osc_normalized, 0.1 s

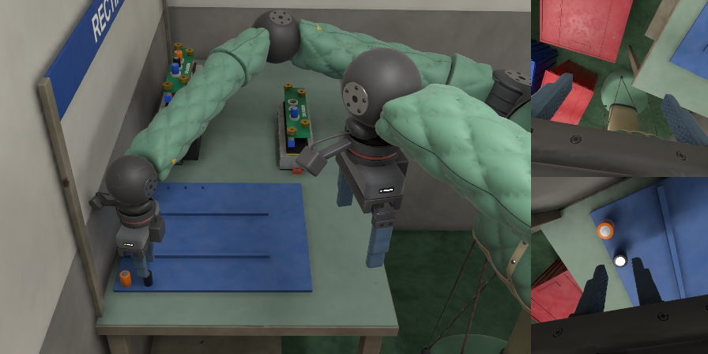R 910 -72 67, 0 0 -100, -33 -94 0, 31. L 607 211 368, 0 0 -100, 0 -100 0, 110. Base. Camera 853 728 876, -17 -77 -61, -98 21 2

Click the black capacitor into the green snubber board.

[0.000, 0.000, 0.000, 0.000, 0.000, 0.000, 0.43, 0.000, 0.000, 0.000, 0.000, 0.000, 0.000, -1.00, 0.000, 0.000, 0.000]
